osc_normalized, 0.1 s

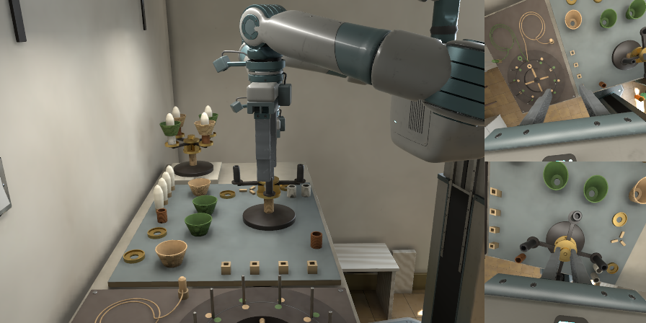R 517 -34 157, 0 0 -100, -9 -100 0, 25. L 594 300 294, 0 0 -100, -36 -93 0, 70. Base. Camera 760 1056 564, -15 -94 -31, -99 17 -3

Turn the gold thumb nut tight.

[-0.002, -0.005, 0.000, 0.002, -0.001, -0.328, 1.00, 0.000, 0.000, 0.000, 0.000, 0.000, 0.000, -0.10, 0.000, 0.000, 0.000]
